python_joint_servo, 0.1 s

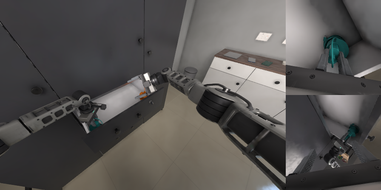R joints 73 -4 -79 22 137 -68 -151, 574 108 256, -10 88 -46, -47 -45 -76, 94. L joints 35 51 -50 88 -121 82 -64, 437 334 88, 0 0 -100, -100 2 0, 24. Torso joints 444. Base. Head 6 42. Camera 123 8 624, 74 7 -67, 10 -100 0
right.servo_j([1.271, -0.073, -1.371, 0.378, 2.387, -1.180, -2.628])
right.gripper.move(0.094)
left.servo_j([0.619, 0.897, -0.869, 1.529, -2.104, 1.437, -1.124])
left.gripper.move(0.024)
torso.move(0.444)
base.move(0.000, 0.000, 0.000)
head.move(0.098, 0.733)

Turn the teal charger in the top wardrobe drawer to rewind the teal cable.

right.servo_j([1.272, -0.068, -1.371, 0.389, 2.387, -1.177, -2.623])
left.servo_j([0.587, 0.880, -0.807, 1.526, -2.130, 1.465, -0.909])
left.gripper.move(0.000)
torso.move(0.443)
head.move(0.097, 0.733)
